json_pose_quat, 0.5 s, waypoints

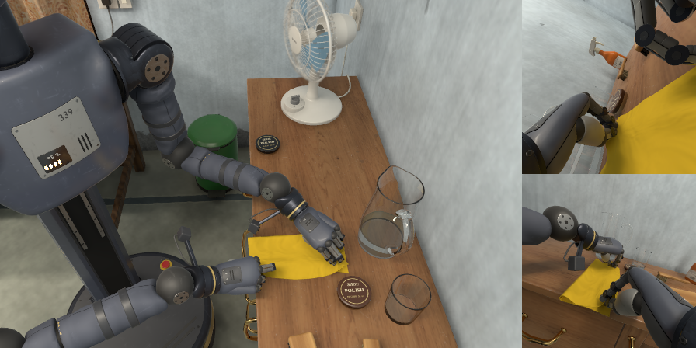R 419 192 21, -7 57 -82, 69 62 37, 0, tips 11 47 124, 24 48 125, 7 68 125, -10 42 60, -21 40 54. L 543 333 25, 56 27 -78, -81 36 -45, 0, tips 15 -38 125, 23 -46 124, 6 -49 125, -10 -43 56, -22 -42 51. Camera 744 -152 859, -45 50 -74, 74 67 0
{"right": {"position": [0.419, 0.192, 0.021], "rotation": [0.143, -0.345, -0.889, -0.264], "gripper": 0.000, "thumb": [0.011, 0.047, 0.124], "index": [0.024, 0.048, 0.125], "middle": [0.007, 0.068, 0.125], "ring": [-0.010, 0.042, 0.060], "little": [-0.021, 0.040, 0.054]}, "left": {"position": [0.543, 0.333, 0.025], "rotation": [0.323, -0.561, 0.760, -0.060], "gripper": 0.000, "thumb": [0.015, -0.038, 0.125], "index": [0.023, -0.046, 0.124], "middle": [0.006, -0.049, 0.125], "ring": [-0.010, -0.043, 0.056], "little": [-0.022, -0.042, 0.051]}}

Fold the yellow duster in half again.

{"right": {"position": [0.413, 0.186, 0.024], "rotation": [0.146, -0.338, -0.892, -0.263], "gripper": 0.060, "thumb": [0.015, 0.009, 0.125], "index": [0.025, 0.084, 0.125], "middle": [0.007, 0.084, 0.126], "ring": [-0.011, 0.042, 0.063], "little": [-0.021, 0.039, 0.059]}, "left": {"position": [0.542, 0.333, 0.036], "gripper": 0.028, "thumb": [0.015, -0.025, 0.124], "index": [0.024, -0.068, 0.125], "middle": [0.006, -0.069, 0.125], "ring": [-0.010, -0.040, 0.065], "little": [-0.021, -0.039, 0.060]}}
